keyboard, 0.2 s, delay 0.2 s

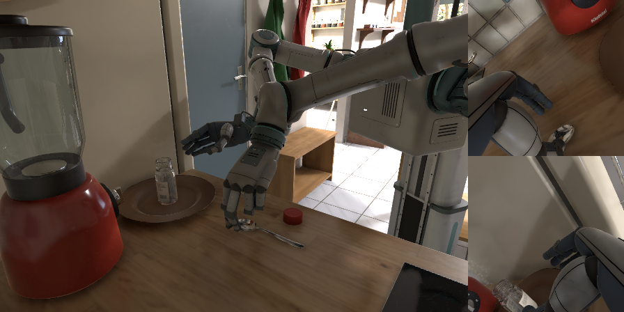R -94 243 706, -60 26 -75, -78 -2 62, 70, tips 15 5 122, 21 89 123, 4 90 123, -13 90 119, -28 91 104. L 5 309 497, -2 100 2, 57 0 82, 44, tips 15 -18 122, 23 -77 123, 6 -77 123, -8 -31 79, -18 -32 71. Camera 346, -1 36 93, 100 3 0

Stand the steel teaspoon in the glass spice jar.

L> d1 f6 w1 q1 x1
